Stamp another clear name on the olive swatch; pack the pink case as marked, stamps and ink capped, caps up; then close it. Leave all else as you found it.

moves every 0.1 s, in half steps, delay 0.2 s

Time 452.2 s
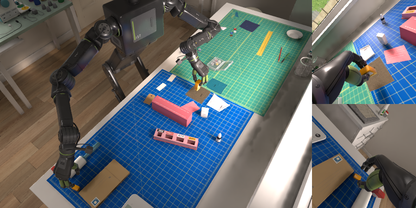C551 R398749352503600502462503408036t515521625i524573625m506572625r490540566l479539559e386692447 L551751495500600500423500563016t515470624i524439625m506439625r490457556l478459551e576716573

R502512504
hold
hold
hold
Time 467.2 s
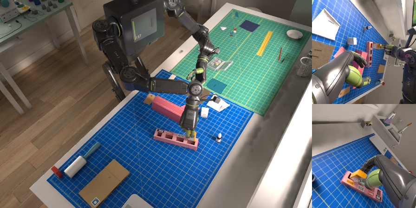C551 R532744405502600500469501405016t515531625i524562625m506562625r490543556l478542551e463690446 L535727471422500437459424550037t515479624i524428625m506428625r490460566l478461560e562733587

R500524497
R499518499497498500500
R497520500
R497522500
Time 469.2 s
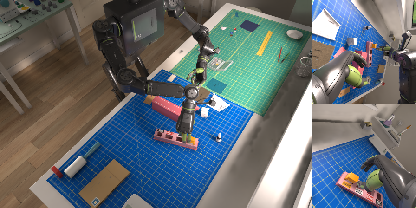C551 R525747402501600497471497404038t514520625i524573625m506573625r490541560l478540554e456691443 L536727472422500437460424550037t515479624i524428625m506428625r490460566l478461560e562733587

R397498464r500500502l500500502
R397498464501502501500r500500502
R398498466501504501500l500500502
R398498466r500499501
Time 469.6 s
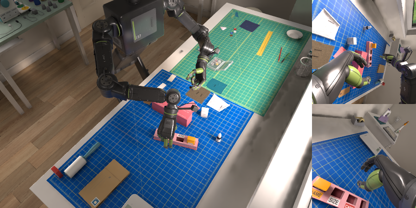C551 R504745394501600498469498405037t515521625i524572625m506573625r490541564l478540557e436691437 L535727471422500437459424550037t515479624i524428625m506428625r490460566l478461560e562733587

R398496466500502500500r500499501
R397496467500504500500l501500501
R397496464
R398498466501502501500
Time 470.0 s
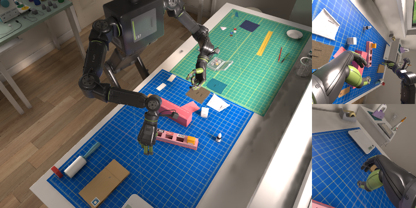C551 R482745386501600498467499405037t515521625i524572625m506572625r490540566l478540558e417689436 L535727471422500437459424550037t515479624i524428625m506428625r490460566l478461560e562733587

R398498466501502501500l500499501
R400496467500504500500
R401496465500504500500
R401496465500504500500
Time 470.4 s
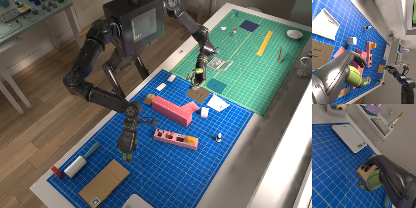C551 R459745378500600499466499406037t515521625i524572625m506572625r490540566l479539559e401686439 L535727471422500437459424550037t515479624i524428625m506428625r490460566l478461560e562733587

R398496466
R398496466500502500500
R401496465500504500500
R398496466
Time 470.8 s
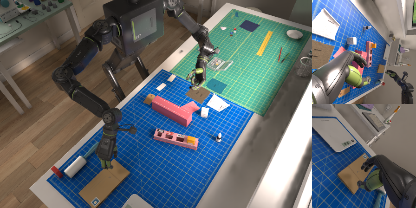C551 R435745369501600499463500407037t515521625i524572625m506572625r490540566l478539560e386683445 L535727471422500437459424550037t515479624i524428625m506428625r490460566l478461560e562733587

R400496467500502500500
R403496467499504501500
R410496468
R431496477500502500500
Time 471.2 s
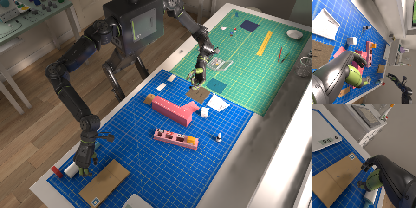C551 R415745362501600500461500408037t515521625i524572625m506572625r490540566l478539560e381681448 L535727471422500437459424550037t515479624i524428625m506428625r490460566l478461560e562733587

R454496488
R480496495
hold
hold
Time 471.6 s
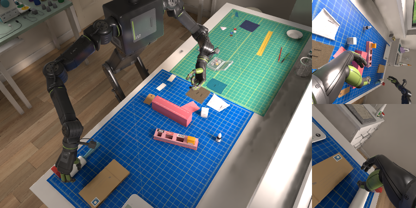C551 R400745357501600500460501409037t515521625i524572625m506572625r490540566l478539560e379681449 L535727471422500437459424550037t515479624i524428625m506428625r490460566l478461560e562733587

hold
hold
R502496504
R504496504
hold
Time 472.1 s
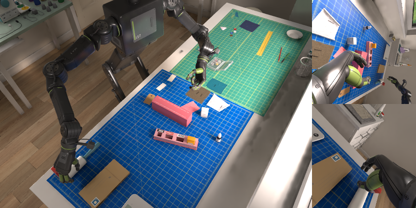C551 R399745357500600500460500409037t515521625i524572625m506572625r490540566l478539560e379681449 L535727471422500437459424550037t515479624i524428625m506428625r490460566l478461560e562733587

hold
R500496503
hold
B502501495
B510505482
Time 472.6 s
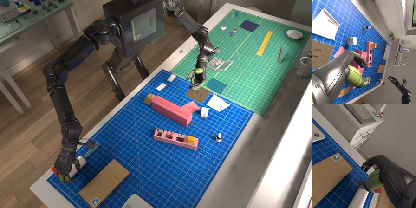C551 R400745357500600500460500409037t515521625i524572625m506572625r490540566l478539560e379681449 L535727471422500437459424550037t515479624i524428625m506428625r490460566l478461560e562733587

B520509464
B528512449
B533513441
B532513443
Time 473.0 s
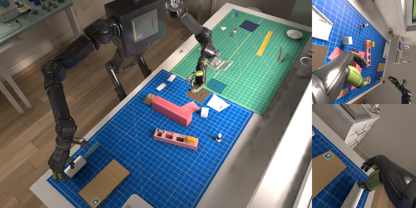C551 R390744360501600500453500412037t515521625i524572625m506572625r490540566l478539560e378681451 L533727464418500443463424553037t515479624i524428625m506428625r490460566l478461560e567733580

B526511453
B518508467
hold
hold
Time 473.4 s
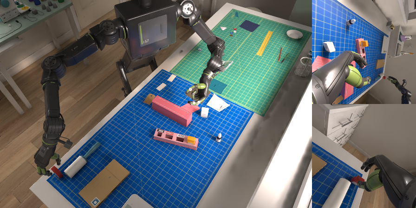C551 R373745365500600500440500420037t515521625i524572625m506572625r490540566l478539560e374681460 L531728445410500457472423558037t515479624i524428625m506428625r490460566l478461560e582733555

hold
hold
hold
hold
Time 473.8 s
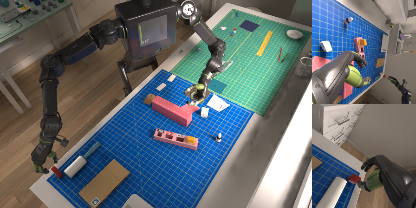C551 R371745367501600500439500421037t515521625i524572625m506572625r490540566l478539560e373681461 L529727446409500458472424559037t515479624i524428625m506428625r490460566l478461560e584733551

hold
hold
hold
hold
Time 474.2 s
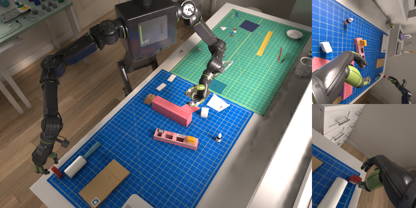C551 R372745366500600500439500421037t515521625i524572625m506572625r490540566l478539560e374681461 L530727445409500458473424559037t515479624i524428625m506428625r490460566l478461560e584733551

R500508504
R496520507
R494534510
R494542510t500507499i500495500m500495500
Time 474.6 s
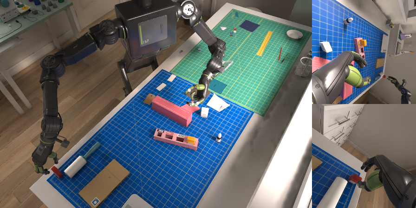C551 R371747367500600500439500421037t515521625i524572625m506572625r490540566l478539560e374681461 L530727445409500458473424559037t515479624i524428625m506428625r490460566l478461560e584733551

R496546507
R500542504t500507500i500495500m500495500
R501534503i500495500m500495500
R501524503t500504500i500495500m500495500
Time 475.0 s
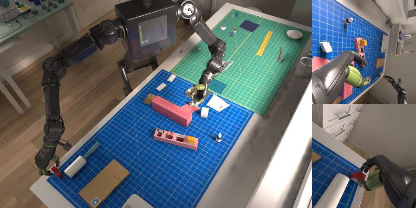C551 R370756368500600500439500421027t515526624i524568626m506568625r490540566l478539560e374683461 L530727445409500458473424559037t515479624i524428625m506428625r490460566l478461560e584733551

R501510503t500505500i500494500m500495500
Rt500505500i500494500m500495500
Rt500502499i500499499m500499499
Rt501509497i499497498m500497498r500500499l500500499
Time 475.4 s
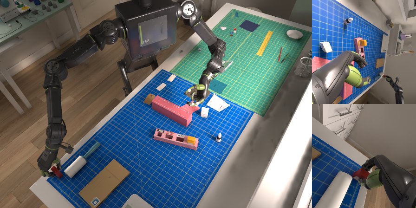C551 R370761368500600500439500421018t515529625i524563626m506563626r490540566l478539560e376686459 L530727445409500458473424559037t515479624i524428625m506428625r490460566l478461560e584733551

Rt502515495i499494498m500494497r500500497l501500497
Rt502518494i499492498m500492497
R501494503i499491498r500500497l501501497
R501480503i499491497r500500497l501501497 L505498503
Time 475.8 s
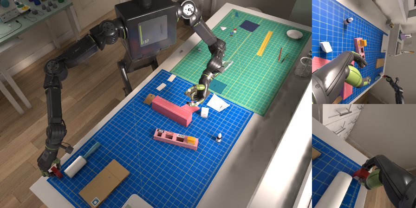C551 R370761368500600500439500421016t515531624i524563625m506563625r490540564l479539558e376686459 L530727445409500458473424559037t515479624i524428625m506428625r490460566l478461560e584733551

R501462503m499491497r500500497 L509498505
R501432503r500500497l500500498 L518496508
R505410503 L525496512
R524406511r500501497l500500498 L535496515
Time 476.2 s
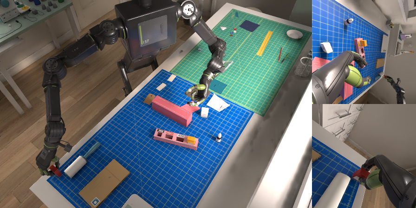C551 R370756368500600500439500421016t515531624i524562625m506562625r490540561l479540555e375684460 L531727445409500458473424559037t515479624i524428625m506428625r490460566l478461560e584733552

R551418519502496501500 L540496515
R578448529502494501500 L544496515500498500500
R592480535500492500500r499501498l500501499 L541496516
R601496536500492500500 L536496513
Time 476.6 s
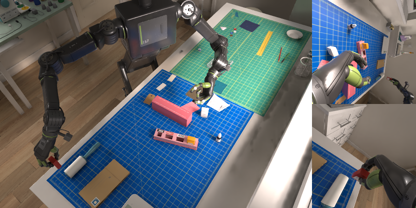C551 R377738370500600500440500420016t515531624i524562625m506562625r491541558l479540553e371679464 L539726448410500457472424558037t515479624i524428625m506428625r490460566l478461560e587730555

R603498537500492500500 L530496512
R602498538501492498500r500502499l500501499 L520496509
R602498538501492498500 L512498507
R600498537500492500500
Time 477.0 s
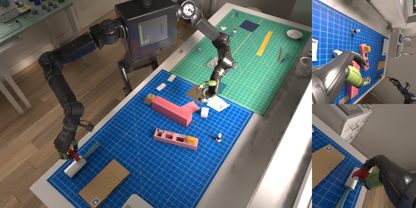C551 R399737378500600500445500417016t515531624i524562625m506562625r490541556l478541552e371679464 L546726450410500457472424558037t515479624i524428625m506428625r490460566l478461560e590728559

R602498538500492500500e524506472
R602496538501492498500
R603494537501492498500
R600498537502492501500
